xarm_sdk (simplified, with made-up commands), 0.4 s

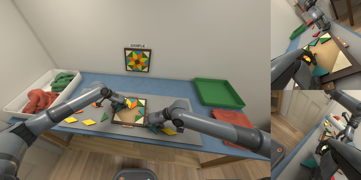R 381 -110 34, -1 0 -100, 13 99 -1, 25, tips 17 17 108, 27 75 109, 6 44 75, -13 40 67. L 523 107 31, 0 1 -100, -10 100 1, 19, tips 16 -22 108, 26 -70 109, 6 -45 63, -13 -42 57. Base. Camera 130 -1 632, 68 0 -73, -1 -100 0
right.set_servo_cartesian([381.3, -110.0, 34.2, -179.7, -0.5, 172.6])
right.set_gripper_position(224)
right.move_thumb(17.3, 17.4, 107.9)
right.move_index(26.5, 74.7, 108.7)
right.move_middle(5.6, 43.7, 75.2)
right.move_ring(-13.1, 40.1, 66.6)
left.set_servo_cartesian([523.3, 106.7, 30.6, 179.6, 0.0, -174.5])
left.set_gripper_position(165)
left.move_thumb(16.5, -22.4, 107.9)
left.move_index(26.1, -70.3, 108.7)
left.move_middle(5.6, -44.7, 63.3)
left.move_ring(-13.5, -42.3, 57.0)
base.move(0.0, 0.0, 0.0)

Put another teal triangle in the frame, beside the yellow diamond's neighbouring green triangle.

right.set_servo_cartesian([381.1, -110.0, 34.2, -179.7, -0.5, 172.6])
right.move_thumb(17.2, 17.9, 107.1)
right.move_index(26.4, 74.8, 108.7)
right.move_middle(5.6, 43.3, 75.3)
right.move_ring(-13.1, 39.8, 67.1)
left.set_servo_cartesian([523.5, 108.3, 29.1, 179.6, 0.1, -174.6])
left.set_gripper_position(30)
left.move_thumb(18.5, -29.4, 105.9)
left.move_index(25.1, -63.3, 106.7)
left.move_middle(5.6, -44.7, 63.2)
left.move_ring(-13.5, -43.3, 56.0)
